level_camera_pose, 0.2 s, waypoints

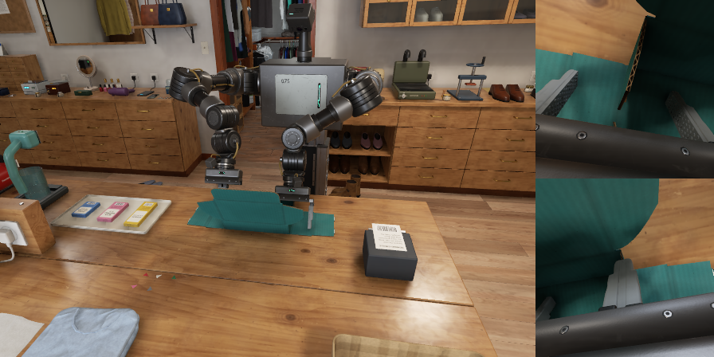R -164 552 878, -9 86 -51, -99 0 16, 0. L 54 620 874, -9 86 -50, -98 0 18, 110. Base. Camera 638, -2 46 89, 100 3 0
R459638469491586449401500516000 L513655468491586450402500518110 B500500500

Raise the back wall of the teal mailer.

R460641475489575435401500516000 L514659468492586449401500516110
